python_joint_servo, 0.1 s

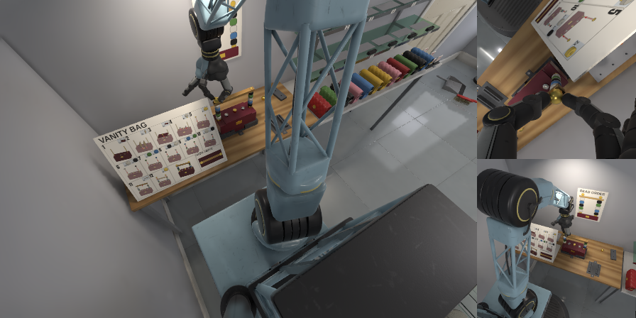R joints 19 15 14 116 -5 49 -45, 599 -60 231, 0 0 -100, 73 69 0, 18, tips 0 -22 175, 30 123 159, 0 19 177, -30 122 159. Torso joints 463. Camera -1 170 798, 44 -25 -86, -49 -87 0
arm.servo_j([0.328, 0.256, 0.248, 2.032, -0.079, 0.862, -0.792])
arm.gripper.move(0.018)
arm.move_thumb(0.000, -0.022, 0.175)
arm.move_index(0.030, 0.123, 0.159)
arm.move_middle(0.000, 0.019, 0.177)
arm.move_ring(-0.030, 0.122, 0.159)
torso.move(0.463)

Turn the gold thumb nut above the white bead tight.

arm.servo_j([0.269, 0.253, 0.181, 2.032, -0.057, 0.860, -0.429])
arm.gripper.move(0.001)
arm.move_thumb(0.000, -0.002, 0.167)
arm.move_index(0.030, 0.115, 0.165)
arm.move_middle(0.000, -0.009, 0.164)
arm.move_ring(-0.030, 0.113, 0.166)
